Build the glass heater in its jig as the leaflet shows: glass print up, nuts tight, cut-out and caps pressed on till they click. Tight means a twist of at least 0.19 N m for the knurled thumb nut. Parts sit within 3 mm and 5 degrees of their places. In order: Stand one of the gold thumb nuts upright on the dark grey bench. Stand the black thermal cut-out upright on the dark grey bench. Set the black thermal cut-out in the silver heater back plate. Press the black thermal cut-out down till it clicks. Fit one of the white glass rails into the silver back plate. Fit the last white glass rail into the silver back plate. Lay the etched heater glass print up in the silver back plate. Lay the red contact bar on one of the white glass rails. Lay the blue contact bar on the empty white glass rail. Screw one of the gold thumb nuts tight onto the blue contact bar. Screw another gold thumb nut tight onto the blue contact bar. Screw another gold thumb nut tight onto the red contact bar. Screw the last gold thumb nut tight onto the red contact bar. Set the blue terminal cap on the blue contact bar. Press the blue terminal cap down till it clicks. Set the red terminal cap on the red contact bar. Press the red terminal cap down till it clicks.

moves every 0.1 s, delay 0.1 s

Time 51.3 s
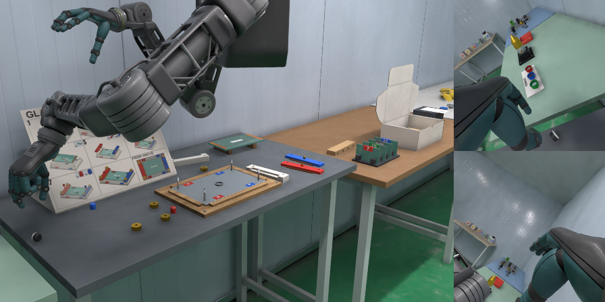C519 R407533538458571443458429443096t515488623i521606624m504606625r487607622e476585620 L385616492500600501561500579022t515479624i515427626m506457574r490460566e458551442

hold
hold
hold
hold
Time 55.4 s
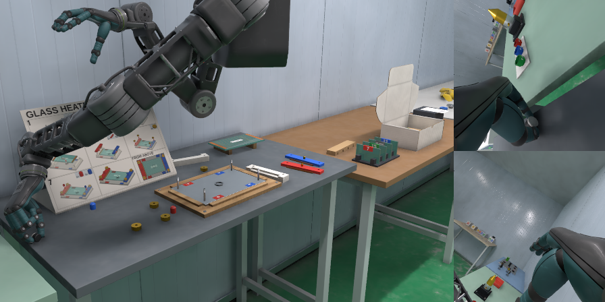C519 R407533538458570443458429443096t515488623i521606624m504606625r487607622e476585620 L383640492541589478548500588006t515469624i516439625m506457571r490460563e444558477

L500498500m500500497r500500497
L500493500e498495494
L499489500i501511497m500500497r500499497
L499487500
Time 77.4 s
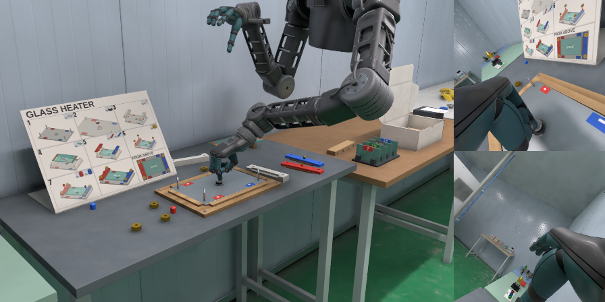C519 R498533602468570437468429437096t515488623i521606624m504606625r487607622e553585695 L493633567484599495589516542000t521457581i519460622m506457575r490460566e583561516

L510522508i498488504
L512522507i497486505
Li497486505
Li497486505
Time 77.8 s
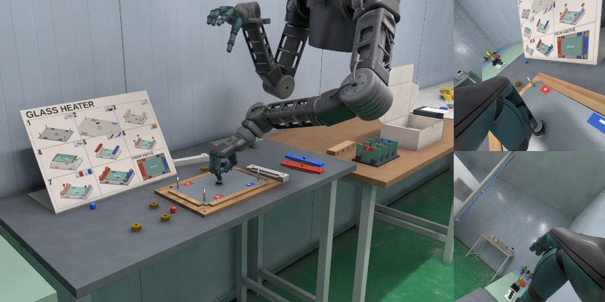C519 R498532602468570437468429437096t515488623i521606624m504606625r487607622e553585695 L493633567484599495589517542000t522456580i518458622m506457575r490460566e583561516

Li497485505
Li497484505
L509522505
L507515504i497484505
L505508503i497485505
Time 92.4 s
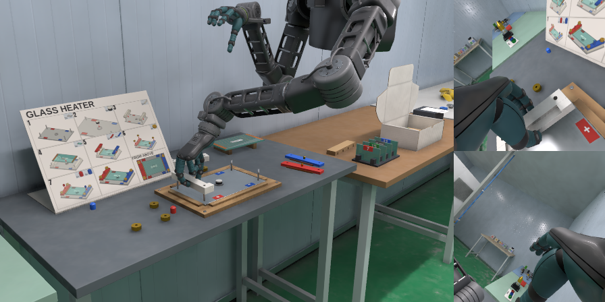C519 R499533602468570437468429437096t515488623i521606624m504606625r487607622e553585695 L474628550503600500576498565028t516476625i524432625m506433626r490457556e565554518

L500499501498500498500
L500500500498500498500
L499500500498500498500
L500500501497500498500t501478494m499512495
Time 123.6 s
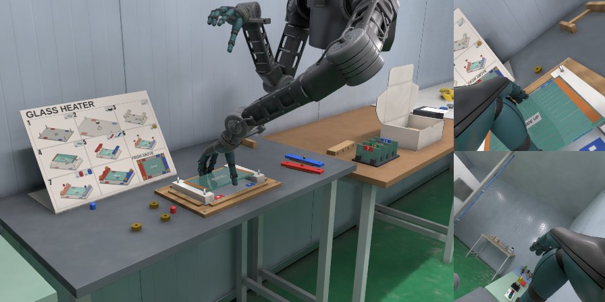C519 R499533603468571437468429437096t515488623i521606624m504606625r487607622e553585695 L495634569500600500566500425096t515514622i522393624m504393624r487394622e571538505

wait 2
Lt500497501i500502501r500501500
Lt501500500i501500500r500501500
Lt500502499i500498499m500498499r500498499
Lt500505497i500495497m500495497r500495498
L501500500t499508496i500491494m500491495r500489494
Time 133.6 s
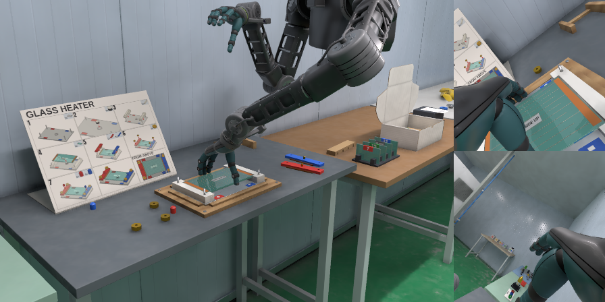C519 R499533602468571437468429437096t515488623i521606624m504606625r487607622e553585695 L495634569500600500566500425096t515521618i521386620m504386621r487386617e572538505

hold
hold
L500492500
L501481501
L503468502500505500500
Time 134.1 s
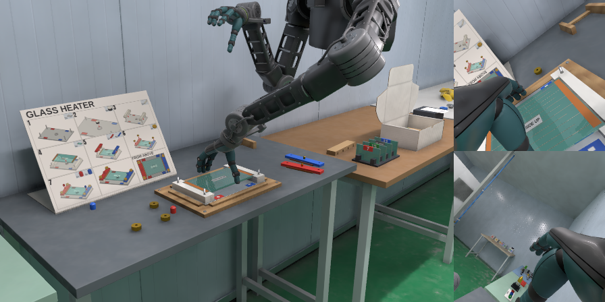C519 R499533603468571437468429437096t515488623i521606624m504606625r487607622e553585695 L495632570500600500567501425096t515523617i521384618m504384620r487382615e572538504

L509460506500511500500e505479490
L524461516500520500500
L541468526500527499500
L552482533500532499500
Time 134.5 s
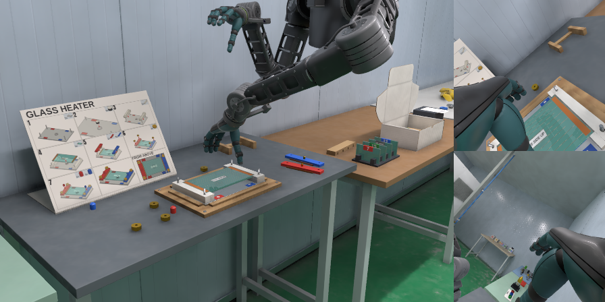C519 R498533602468570437468429437096t515488623i521606624m504606625r487607622e553585695 L502617574499600500550500414096t515523617i521384618m504384620r487382615e574530500

L554493535500532499500
L549502532501526499500e498503502
L541506527501519499500
L527508517500512500500
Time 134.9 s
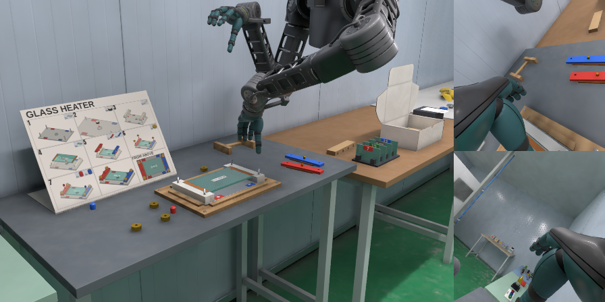C519 R499533603468571437468429437096t515488623i521606624m504606625r487607622e553585695 L522614587500600500513500401096t515523617i521384618m504384620r487382615e576530500

L516510510500507500500
L507507504
L502503501500501499500
L500500500
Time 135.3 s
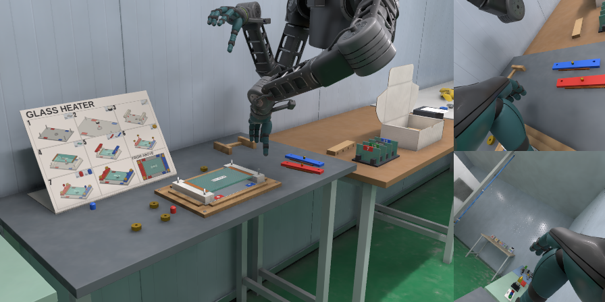C519 R499533602468571437468429437096t515488623i521606624m504606625r487607622e553585695 L528617590500600500504500400096t515523617i521384618m504384620r487382615e576532500

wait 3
Lt500499500i499501500m500501500
Lt500497502i498503502m500516502r500509503
Lt500494504i496507504m500552491r500536502
Lt500491505i495509505m502566467r501571476
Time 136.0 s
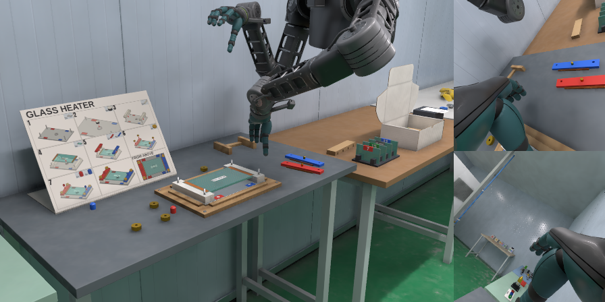C519 R499533602468571437468429437096t515488623i521606624m504606625r487607622e553585695 L528617590500600500504500400096t515522618i520385618m504388620r487384616e575532501

Lt500492504i496508504m502549458r502564457
Lm502521469r500534453
Lr500508474
Lm500502493r501502492
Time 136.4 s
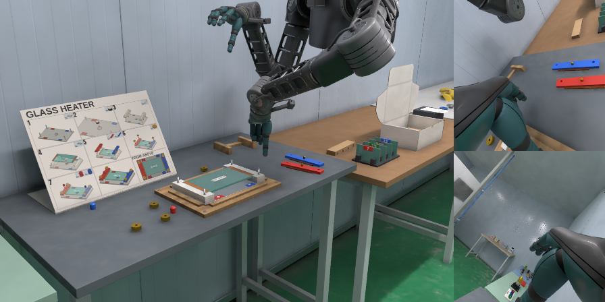C519 R499533602468571437468429437096t515488623i521606624m504606625r487607622e553585695 L528617590500600500504500400074t515513623i515394623m506455581r489459578e575532501

Lr501501496
L503498502500501500500t501485502i500511502
L507493505500502500500t501484501
L515491510500506500500t500486499i500513500
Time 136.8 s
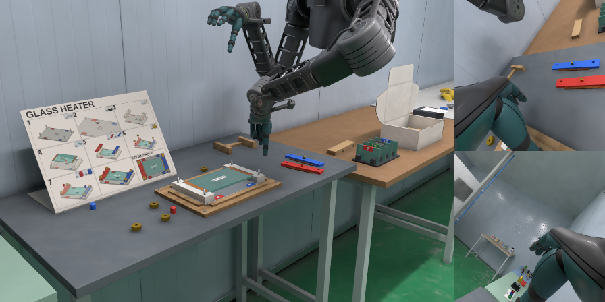C519 R499533602468570437468429437096t515488623i521606624m504606625r487607622e553585695 L529617590500600500503500400067t515509624i515398625m506456575r490460567e575532501

L525492516500511500500t500491493i500511493
L537495523500518500500t500489486i500511488
L546497529500525500500t501490485i501511484e485507508
L550503532500529500500t500496491i500503492e477511514
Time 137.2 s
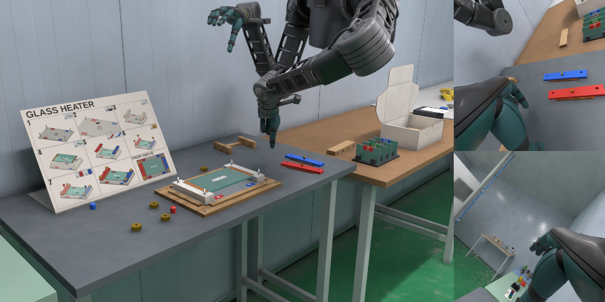C519 R499533602468570437468429437096t515488623i521606624m504606625r487607622e553585695 L538614596500600500488500401039t516490618i515416619m506457575r490460567e575532501

L548511531500530500500t500497495i500503494
L540519526500526499500t500497499i500501501r500500499
L529527519500520499500t500490498i501510498m501500497r500500497
L516527510500513500500t500498500i501503499m500500499r500500499
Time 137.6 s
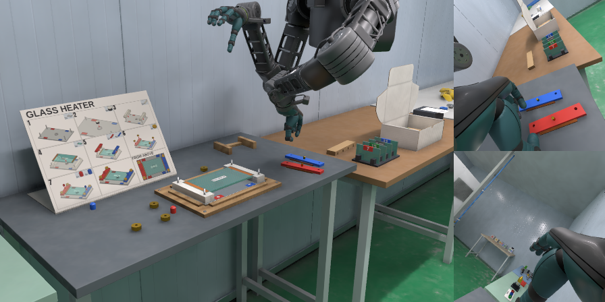C519 R499533602468571437468429437096t515488623i521606624m504606625r487607622e553585695 L557618608500600500451500413029t516484608i516422609m506457575r490460566e565538508

L508522504500507500500t501492497i502509494m500500498r500499498
L502514501500503500500t500505499i500496499m500500502r500500501
hold
hold
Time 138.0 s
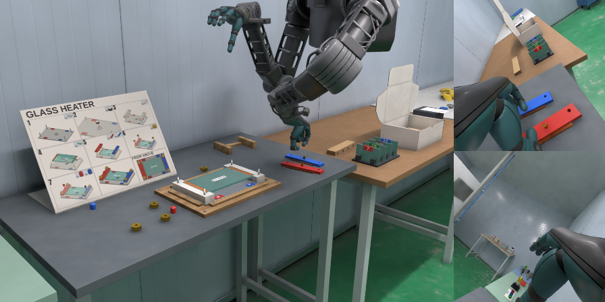C519 R499533602468571437468429437096t515488623i521606624m504606625r487607622e553585695 L562627611500600500440500420019t517477606i517429606m506457573r490460564e562544513

hold
hold
hold
L504507500
L508514500501501500500
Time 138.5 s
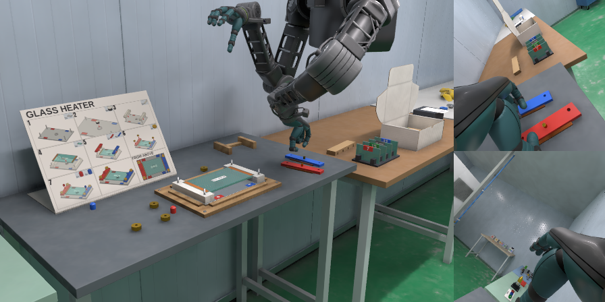C519 R499533602468571437468429437096t515488623i521606624m504606625r487607622e553585695 L562627611500600500440500420028t516483607i516424607m506457575r490460566e562544513

L509520500
L506523500
L502525500
L501525500e498509508
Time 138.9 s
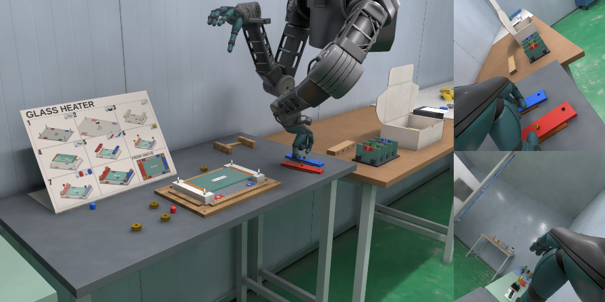C519 R499533602468571437468429437096t515488623i521606624m504606625r487607622e553585695 L565634611500600501439501421028t516483607i516424607m506457575r490460566e563548515

L500522500
L500518500
L500510500
L500504499
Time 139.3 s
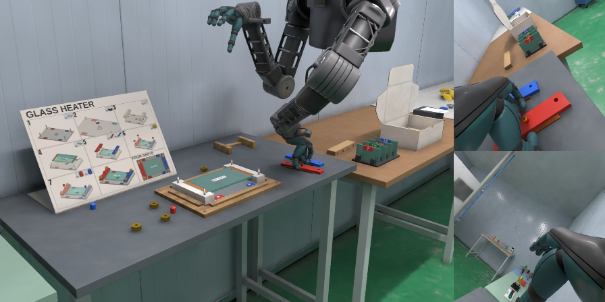C519 R498533602468571437468429437096t515488623i521606624m504606625r487607622e553585695 L565643611500600501439501421028t516483607i516424607m506457575r490460566e563551518

hold
L500500500
Lt500495500i500505500
hold
Lt501495500i501505500
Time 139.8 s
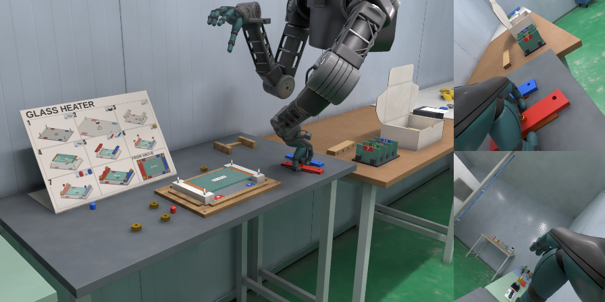C519 R499533602468570437468429437096t515488623i521606624m504606625r487607622e553585695 L565644611500600501439501421027t516482607i516425608m506457575r490460566e563552518

Li501505500
Li501505500
Lt500503500i499500500
Lt499497498i500504498m500500498r500500499
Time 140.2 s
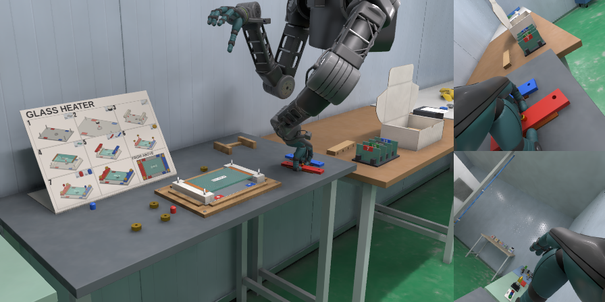C519 R499533602468571437468429437096t515488623i521606624m504606625r487607622e553585695 L565644611500600501439501421019t517478607i517431608m506457575r490460566e563552518

Lt500491497i501508496m500500497r500500497
Lt501485496i502514494m500500497
Lm500500497r500500497
L500500500i502515494m500500497r500500497
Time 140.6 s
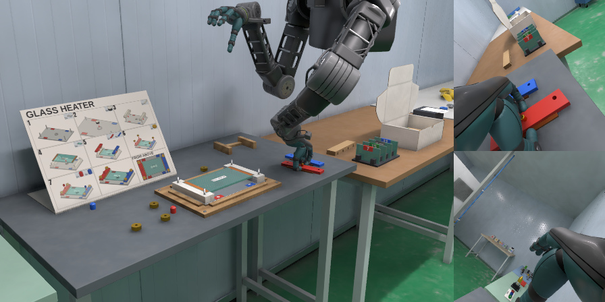C519 R498533602468570437468429437096t515488623i521606624m504606625r487607622e553585695 L565644611500600501439501421019t516478607i517431607m506456572r490460563e563552518

L500498500t501486495m500500497
L500494500m500500497r500499497
L500487500500499500500
L499479499500497500500m500500497r500499497
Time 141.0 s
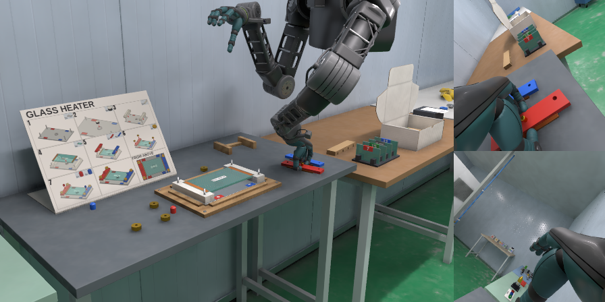C519 R499533602468571437468429437096t515488623i521606624m504606625r487607622e553585695 L565643611500600501439501421019t517478608i517432607m506456568r490460560e563551517

L497467498500491500500
L493458495500483500500t501485493m500500497r500499498
L481453487500474500500
L469455479500466500500
